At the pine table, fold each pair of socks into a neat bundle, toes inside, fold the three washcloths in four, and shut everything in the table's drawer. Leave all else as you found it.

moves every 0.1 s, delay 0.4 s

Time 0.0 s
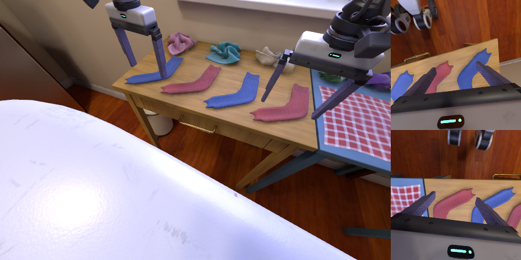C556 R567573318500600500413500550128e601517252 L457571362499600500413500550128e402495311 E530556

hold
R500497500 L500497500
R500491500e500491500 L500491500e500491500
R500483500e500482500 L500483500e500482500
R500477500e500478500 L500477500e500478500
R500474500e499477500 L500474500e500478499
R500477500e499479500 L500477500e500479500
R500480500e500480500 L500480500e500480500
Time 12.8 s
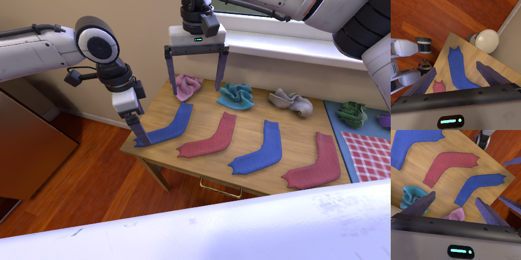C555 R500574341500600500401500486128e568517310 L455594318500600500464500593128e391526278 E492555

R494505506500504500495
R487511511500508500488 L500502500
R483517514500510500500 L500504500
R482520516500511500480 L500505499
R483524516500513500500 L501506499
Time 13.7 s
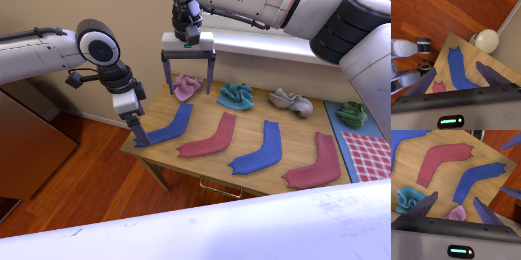C555 R493580347500600499400500501108e559520311 L454595318500600500464500593128e391527278 E492555

R496530505500504501495 L500512500500500500479
R498526503500503500500 L500512500
R499522502501502500500 L500511500
R500513500 L500506500
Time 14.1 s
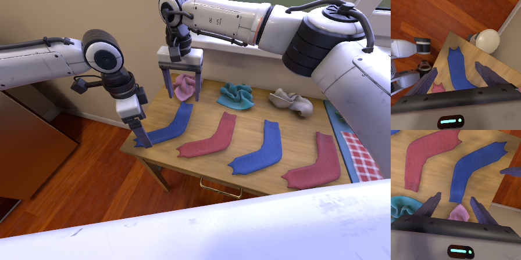C555 R488593352501600500402501520093e551526312 L454599318500600500464500593109e391528279 E492555

R500503500500501500500
hold
L500500500
R500501500 L500501500
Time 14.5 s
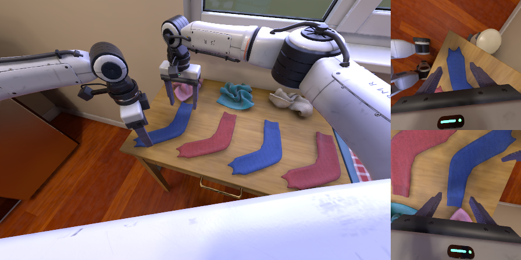C555 R487604354500600500403500525088e549532312 L454605318500600500464500593088e391530279 E492555

R501506500 L501506501
R501512500 L501512502
R501514500 L500515503
R501513500 L500513503
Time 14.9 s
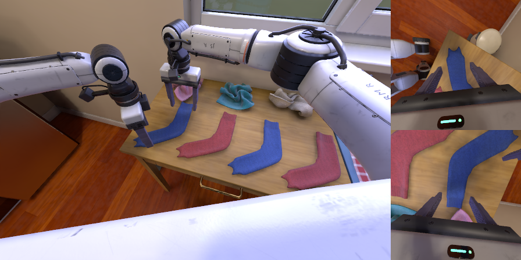C555 R487605354500600500404500526088e549533312 L454605318500600500464500593088e391531279 E492555

R501508500 L500508501
hold
L500500500
hold
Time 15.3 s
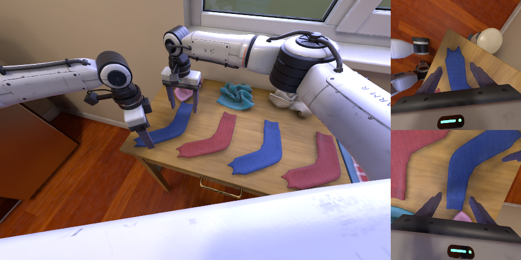C555 R487609354500600500404500526088e549535312 L455610319500600500464500593088e392533279 E492555

hold
R500501500 L500501500
R500502499
R500503499 L500502500
R500502500 L500502501
R500502500 L500502500
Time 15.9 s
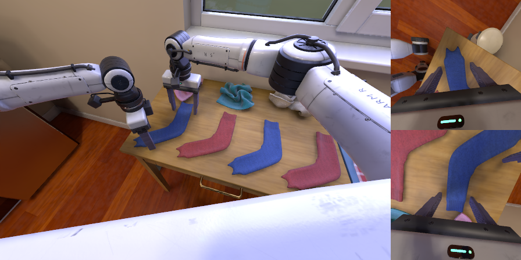C555 R487611354500600500404500526088e549536312 L455612319500600500464500593088e392534280 E492555

R500502500 L500502500
R500502500 L500503500
R500502500
R500503500 L500503500
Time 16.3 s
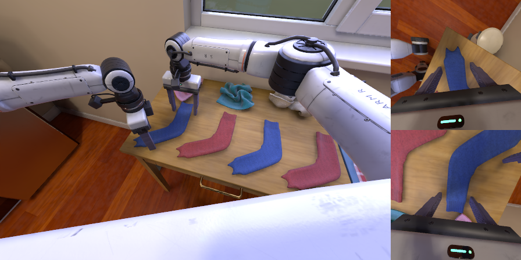C555 R487612354500600500404500526088e549537312 L455612319500600500464500593088e392534280 E492555

R500504500
R500500500 L500500500
hold
hold
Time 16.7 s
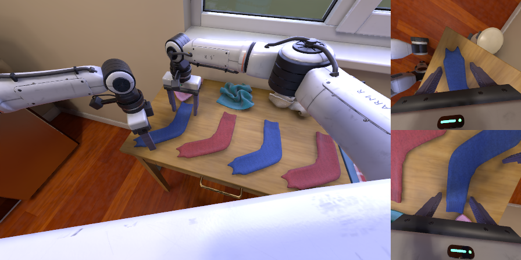C555 R487613354500600500404500526088e549537312 L455613319500600500464500593088e392535280 E492555

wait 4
R500501500 L500501500
L500502500
L500503500
R500502500500500500489 L500503500500500500489
hold
L500502500
hold
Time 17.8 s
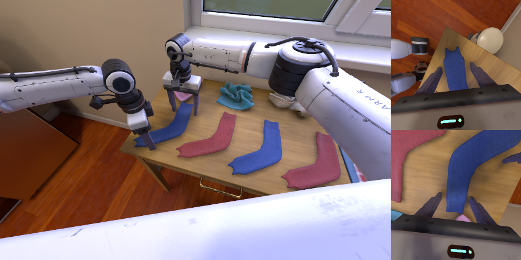C555 R487613354500600500404500526088e549537312 L455613319500600500464500593088e392535280 E492555

hold
R500501500
R500501500500500500489 L500502500500500500489
hold
